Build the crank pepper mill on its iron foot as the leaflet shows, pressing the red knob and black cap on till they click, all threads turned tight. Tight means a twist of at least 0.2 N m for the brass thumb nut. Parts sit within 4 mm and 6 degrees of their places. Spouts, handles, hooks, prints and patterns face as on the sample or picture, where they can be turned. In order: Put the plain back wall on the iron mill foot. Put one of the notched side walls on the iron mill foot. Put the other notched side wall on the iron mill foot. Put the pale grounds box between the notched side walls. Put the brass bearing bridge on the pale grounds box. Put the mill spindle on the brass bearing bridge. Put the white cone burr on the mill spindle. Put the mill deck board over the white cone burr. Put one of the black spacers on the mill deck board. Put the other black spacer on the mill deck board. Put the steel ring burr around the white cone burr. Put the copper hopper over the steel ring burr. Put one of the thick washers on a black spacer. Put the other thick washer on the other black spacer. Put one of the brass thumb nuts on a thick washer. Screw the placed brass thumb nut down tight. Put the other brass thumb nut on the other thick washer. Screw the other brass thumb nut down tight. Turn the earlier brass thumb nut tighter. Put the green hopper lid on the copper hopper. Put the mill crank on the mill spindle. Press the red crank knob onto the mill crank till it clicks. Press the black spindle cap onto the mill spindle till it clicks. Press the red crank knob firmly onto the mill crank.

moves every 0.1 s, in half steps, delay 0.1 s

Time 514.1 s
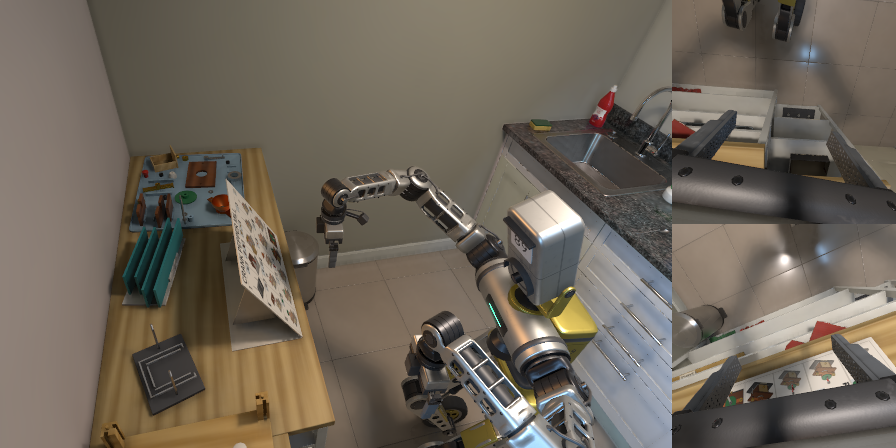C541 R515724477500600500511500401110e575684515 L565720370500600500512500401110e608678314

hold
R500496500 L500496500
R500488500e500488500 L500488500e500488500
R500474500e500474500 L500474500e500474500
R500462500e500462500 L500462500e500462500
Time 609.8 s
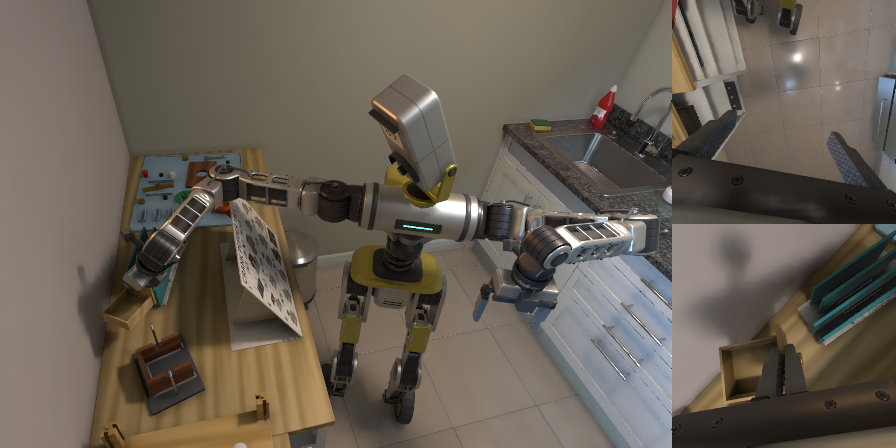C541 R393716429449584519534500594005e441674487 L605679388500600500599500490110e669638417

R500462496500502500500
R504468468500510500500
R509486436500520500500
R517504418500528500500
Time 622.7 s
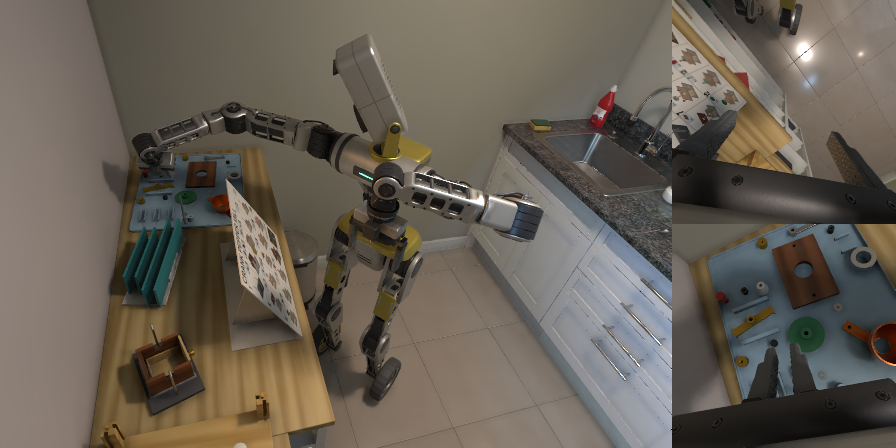C541 R370726566497584554600500505016e434670572 L537679430500600500580500440110e608638423

hold
R500500498
hold
hold
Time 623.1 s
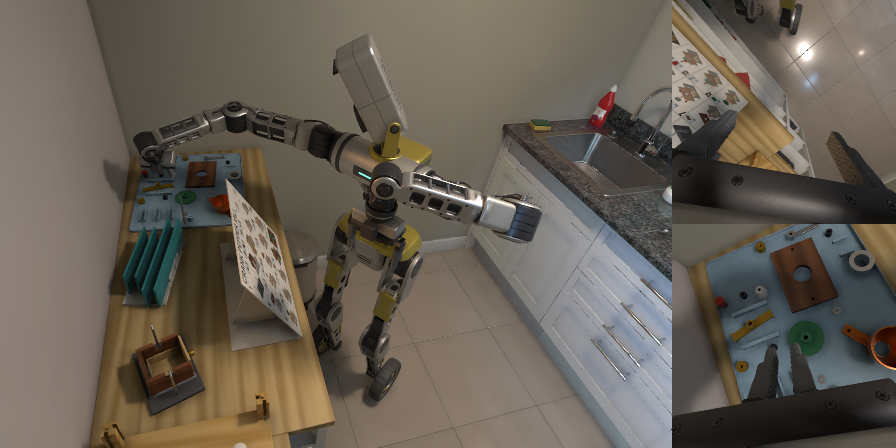C541 R371725567498584554600500504016e434670572 L537679430500600500580500440110e608638422

hold
R494506506498490500500
R486514514496480500500
R479520523496470498500
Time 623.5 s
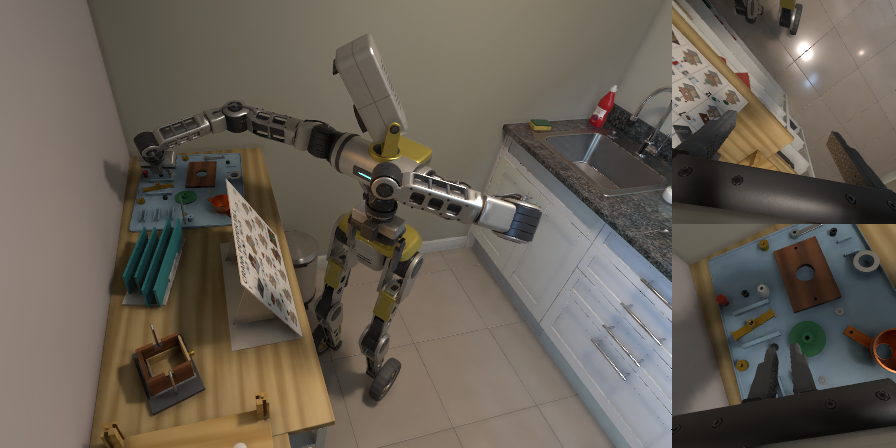C541 R370726567495584554600500509016e434670573 L537679430500600500580500440110e607638422

R475522525494464498505
R475524525494462498500
R475524525494464498513
R475524527494464498500
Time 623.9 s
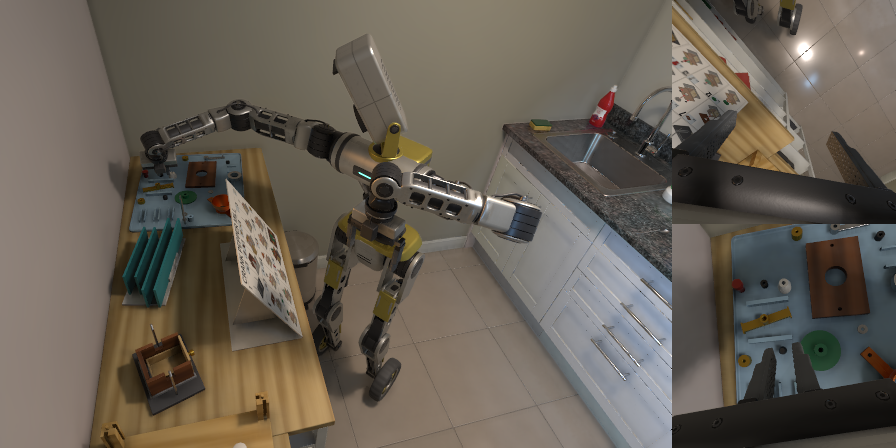C541 R365731573484587547594500534029e436672579 L537679430500600500580500440110e607638422

R475524525494462498505
R475524525496462498500
R475524525496462498500
R477524525494464496500
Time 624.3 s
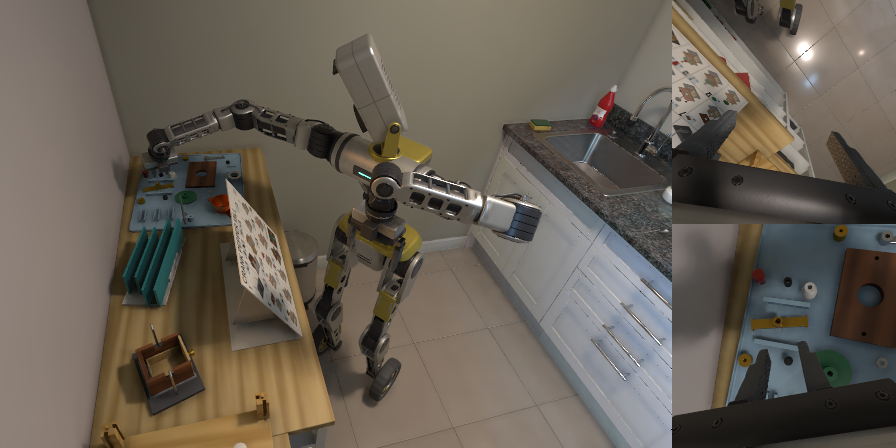C541 R359736578473588538581500558034e438674585 L537679430500600500580500440110e607638422

R477524525494464496500
R477524523496462496500
R477524525496462496500
R479524525496462494500
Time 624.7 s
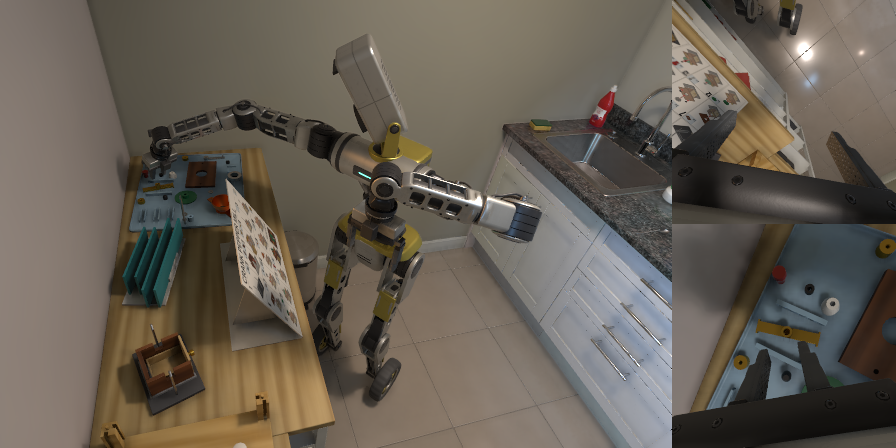C541 R354742583467591527563500578034e440675588 L537679430500600500580500440110e607638422

R479526523498462494500
R480530519498466496500
R482534518498472496500
R490528512498482498500
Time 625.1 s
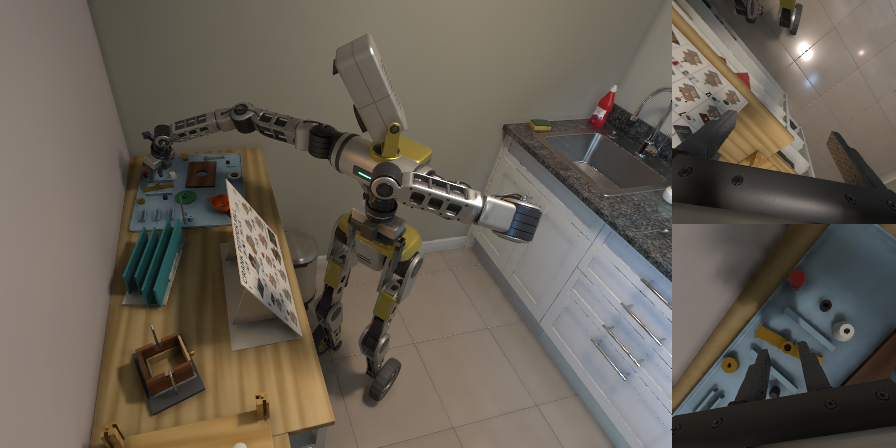C541 R350748588465592516541500591034e439677585 L537679430500600500580500440110e607638422

R496518502
hold
R500502500
hold
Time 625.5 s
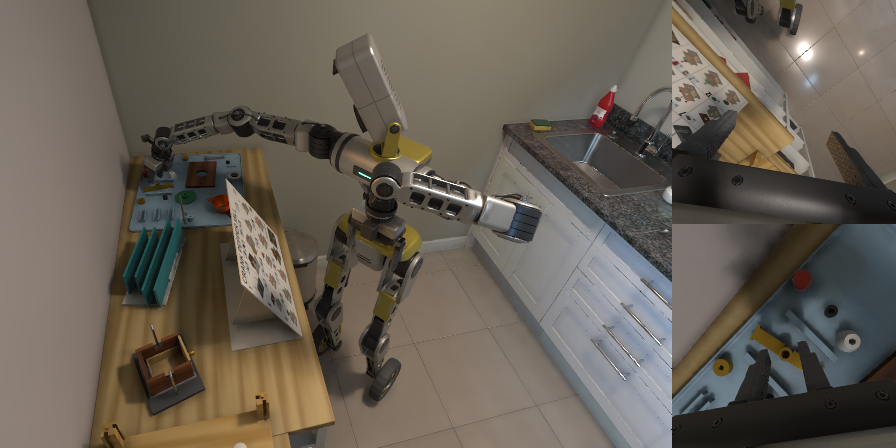C541 R349751589465593513536500593034e437679582 L537679430500600500580500440110e607638422

hold
R500510498
R502522498
R502526498502498500500
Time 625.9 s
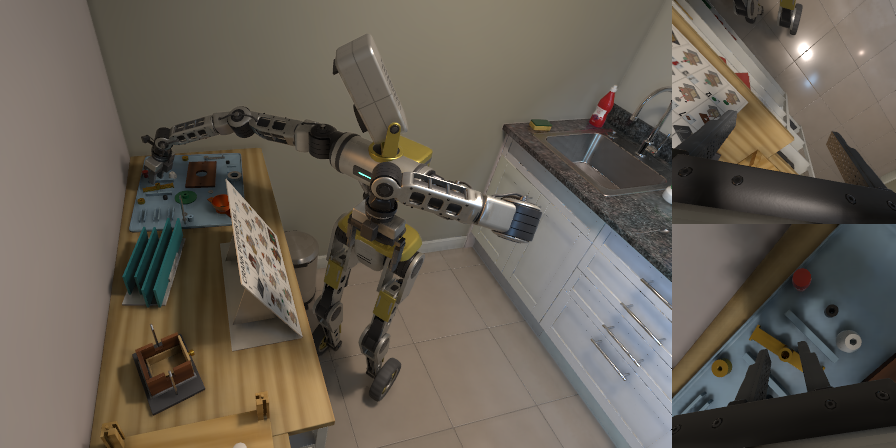C541 R349753589465593513536500593034e437679582 L537679430500600500580500440110e607638422

R500524500
R500520500500500500500
R500514500
R500506500
